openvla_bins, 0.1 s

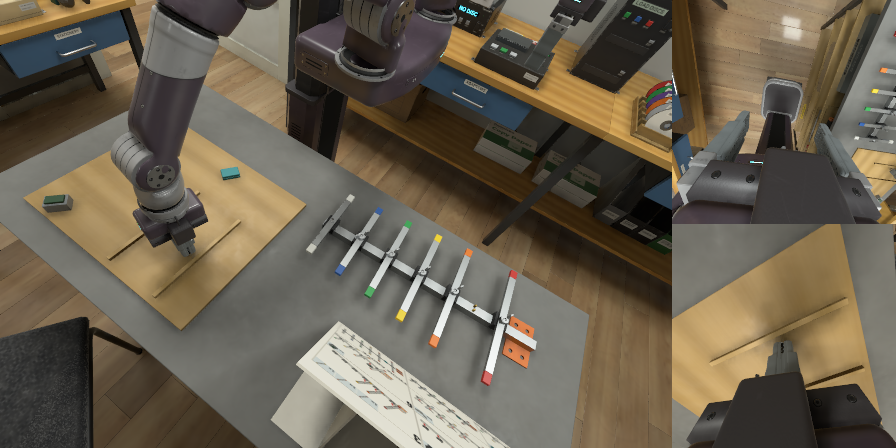R -287 43 603, -16 56 81, -75 46 -47, 2. L 428 -360 664, -16 56 81, -55 64 -54, 94. Base. Camera 593, 16 -56 -81

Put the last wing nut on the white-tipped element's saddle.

129 124 123 128 128 128 1 128 128 128 128 128 128 255 128 128 128
